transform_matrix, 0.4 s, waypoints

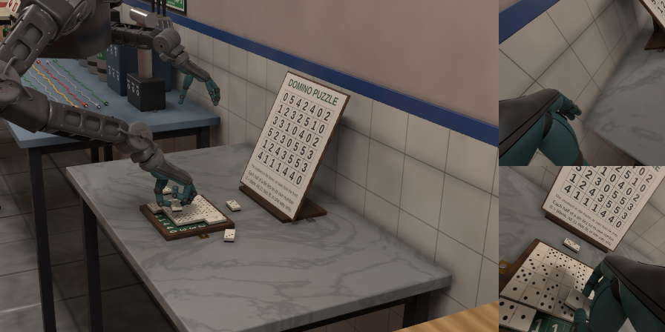R 319 -301 46, -1 -1 -100, 95 31 -1, 11, tips 17 28 107, 17 64 109, 6 45 63, -11 43 56. L 295 352 155, 0 0 -100, -100 0 0, 96, tips 15 12 123, 21 -106 124, 4 -106 125, -13 -107 122. Camera 586 -1941 755, -5 94 -34, 100 6 2
right matrix: -0.310 0.951 -0.006 0.319 0.951 0.310 -0.015 -0.301 -0.012 -0.010 -1.000 0.046; gripper: 0.011; thumb: 0.017 0.028 0.107; index: 0.017 0.064 0.109; middle: 0.006 0.045 0.063; ring: -0.011 0.043 0.056
left matrix: -0.001 -1.000 0.000 0.295 -1.000 0.001 -0.002 0.352 0.002 0.000 -1.000 0.155; gripper: 0.096; thumb: 0.015 0.012 0.123; index: 0.021 -0.106 0.124; middle: 0.004 -0.106 0.125; ring: -0.013 -0.107 0.122

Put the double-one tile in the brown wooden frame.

right matrix: -0.505 0.863 -0.006 0.280 0.863 0.505 -0.003 -0.289 0.001 -0.006 -1.000 0.035; gripper: 0.000; thumb: 0.017 0.033 0.104; index: 0.019 0.056 0.106; middle: 0.006 0.044 0.064; ring: -0.011 0.043 0.055
left matrix: 0.004 -1.000 0.000 0.295 -1.000 -0.004 0.000 0.352 0.000 0.000 -1.000 0.155
